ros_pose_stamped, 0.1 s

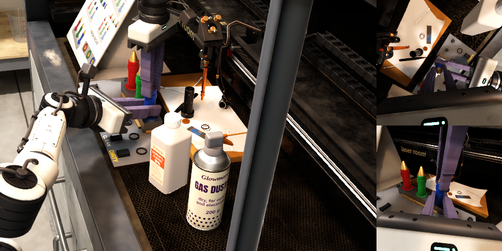R 500 238 57, 66 68 -32, 71 -70 0, 23. L 499 236 109, 1 0 -100, -43 -90 0, 24. Base. Camera 559 -793 726, 2 82 -57, 100 3 8
right_pose: {position: {x: 0.5002, y: 0.2377, z: 0.0566}, orientation: {x: -0.750, y: -0.314, z: -0.537, w: 0.226}}
right_gripper: {position: 0.0235}
left_pose: {position: {x: 0.4992, y: 0.2360, z: 0.1086}, orientation: {x: 0.975, y: -0.220, z: 0.003, w: 0.000}}
left_gripper: {position: 0.0239}
base: {forward: 0.0000, left: 0.0000, turn_left: 0.000}

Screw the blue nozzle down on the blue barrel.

right_pose: {position: {x: 0.5000, y: 0.2379, z: 0.0566}, orientation: {x: -0.748, y: -0.317, z: -0.536, w: 0.228}}
right_gripper: {position: 0.0424}
left_pose: {position: {x: 0.4993, y: 0.2360, z: 0.1086}, orientation: {x: 0.975, y: -0.221, z: 0.002, w: 0.000}}
left_gripper: {position: 0.0389}
